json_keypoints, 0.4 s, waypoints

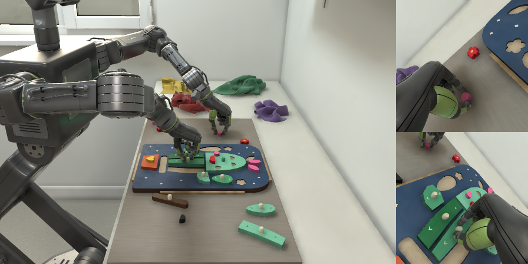R 409 63 853, 1 3 -100, 85 53 2, 3, tips 15 34 124, 16 60 126, 7 44 66, -10 42 59, -21 40 53. L 475 321 831, 0 0 -100, -99 -12 0, 6, tips 15 -32 125, 15 -61 126, 6 -43 74, -10 -40 66, -22 -39 60. Base. Camera 646 -957 1433, -18 89 -43, 98 20 1
{"right": {"points": [408.1, 59.3, 973.0, 399.3, 56.5, 852.8, 418.6, 68.6, 853.3], "thumb": [14.9, 34.0, 124.2], "index": [15.5, 59.9, 125.6], "middle": [6.7, 43.7, 65.6], "ring": [-10.1, 41.7, 58.8], "little": [-21.4, 40.5, 53.2]}, "left": {"points": [475.3, 321.8, 950.7, 462.4, 320.0, 830.7, 487.9, 323.0, 830.7], "thumb": [15.1, -31.6, 125.2], "index": [15.3, -61.4, 126.4], "middle": [5.8, -43.2, 74.1], "ring": [-9.7, -40.2, 66.4], "little": [-21.5, -39.0, 59.9]}, "base": [0.0, 0.0, 0.000]}

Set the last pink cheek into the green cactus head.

{"right": {"points": [414.2, 27.3, 991.4, 401.8, 22.2, 871.1, 428.3, 38.9, 871.8], "thumb": [14.9, 28.3, 124.2], "index": [14.5, 65.9, 125.6], "middle": [5.8, 43.3, 72.3], "ring": [-10.0, 40.7, 63.8], "little": [-21.4, 39.5, 57.2]}, "left": {"points": [474.8, 320.2, 960.1, 464.9, 320.0, 840.1, 484.7, 322.2, 840.1], "thumb": [16.1, -41.6, 122.2], "index": [17.3, -52.4, 123.4], "middle": [6.8, -43.4, 70.5], "ring": [-9.7, -40.2, 62.1], "little": [-20.4, -40.0, 55.7]}, "base": [-0.5, 0.3, 0.000]}
